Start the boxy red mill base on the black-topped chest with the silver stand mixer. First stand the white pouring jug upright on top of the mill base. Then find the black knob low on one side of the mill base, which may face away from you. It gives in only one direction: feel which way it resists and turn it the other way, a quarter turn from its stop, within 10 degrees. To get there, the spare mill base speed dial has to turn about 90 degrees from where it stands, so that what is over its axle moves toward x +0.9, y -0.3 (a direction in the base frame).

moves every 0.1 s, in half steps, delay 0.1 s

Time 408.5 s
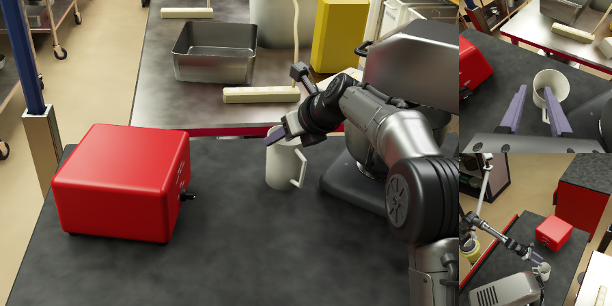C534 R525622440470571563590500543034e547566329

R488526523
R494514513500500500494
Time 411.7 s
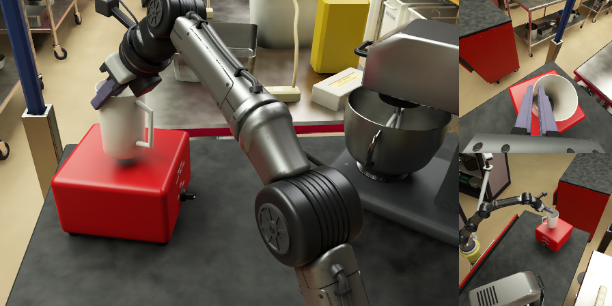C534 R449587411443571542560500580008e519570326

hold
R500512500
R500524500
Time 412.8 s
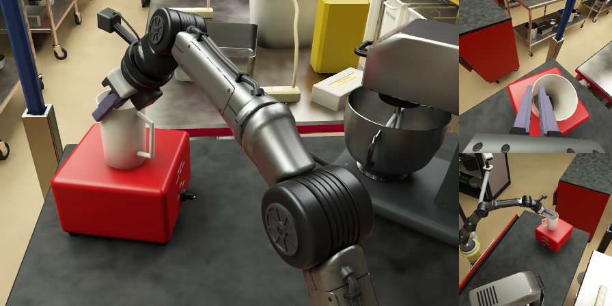C534 R449593411443571542560500580025e520568325

hold
hold
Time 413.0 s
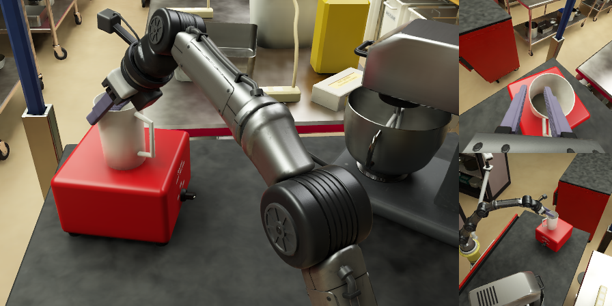C534 R449593411443571542560500580033e520568325

hold
R516480489
R531460477500500500496
R544448468502498501500
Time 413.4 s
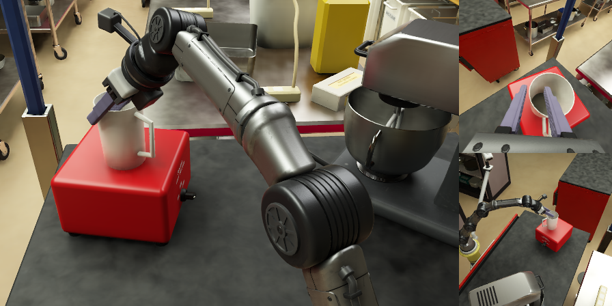C534 R452590410443571542560500580033e523566322

R549450467504494500500
R551464468509482501500
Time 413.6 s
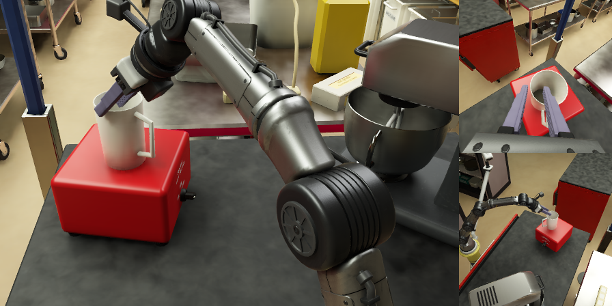C534 R457584406443570542559500581029e527562318

R554486475513472501500
R556504479517468503500
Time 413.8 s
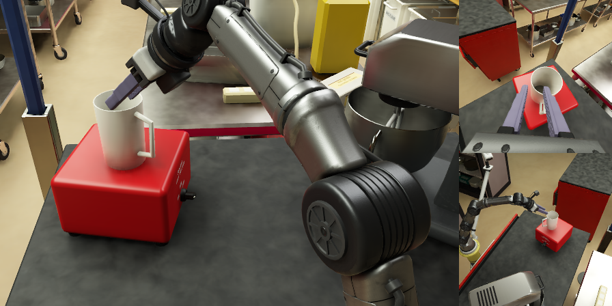C534 R462581403439568540551496586029e532559314

R559516481519468507500
R562532485521472508500
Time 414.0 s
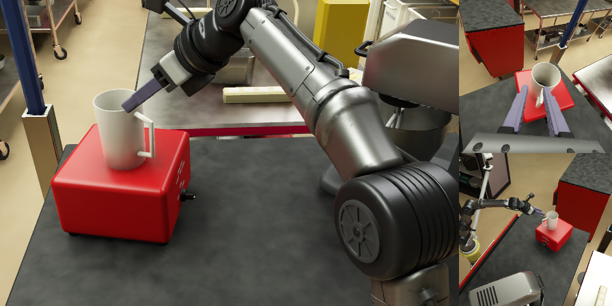C534 R469582400433564536541491591029e537556310

R561544489524474508500
R559556492528478508500
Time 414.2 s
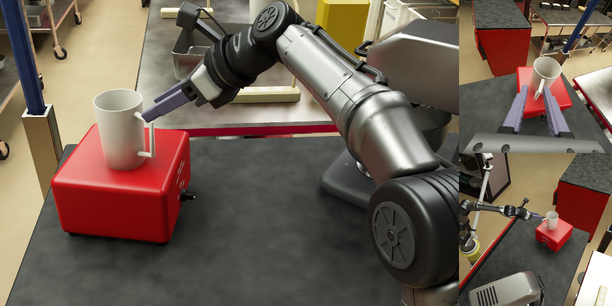C534 R476586399427559534532485594029e542555307

R554564496531484510500
R549570500534490510500
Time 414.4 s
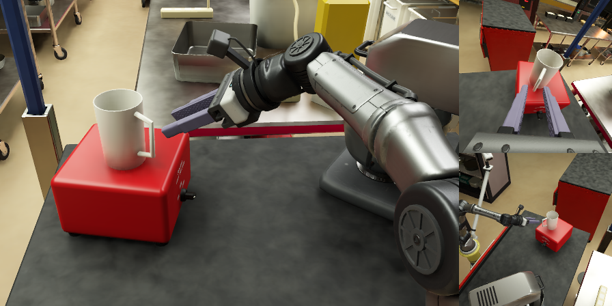C534 R482593398422552535526476594029e545555304

R545576504536494506500
R538578507538498500500
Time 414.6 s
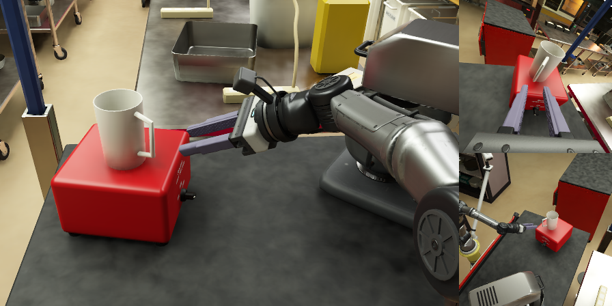C534 R488601398419544539524465590029e547555304

R533578511536502495500e508508514
R526576514536504492500
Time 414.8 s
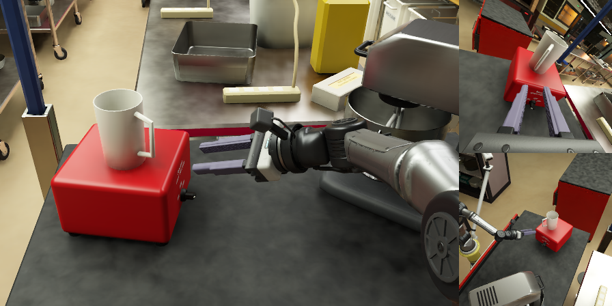C534 R493612400420537546524449583029e547556305

R522576518534506488500
R514572518532506483500
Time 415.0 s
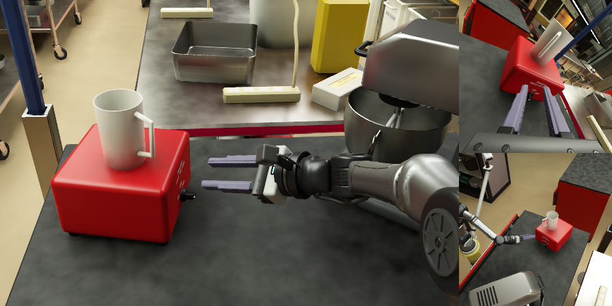C534 R494618401421535551524441577029e547559308

R507566523533504478500
R496560526531502477500
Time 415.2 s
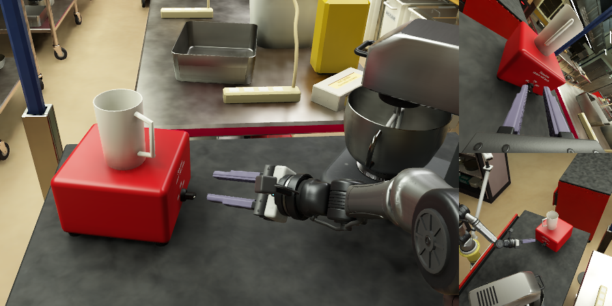C534 R496626403425533557521431569029e547561311

R489550529528500478500
R484536530526500478500
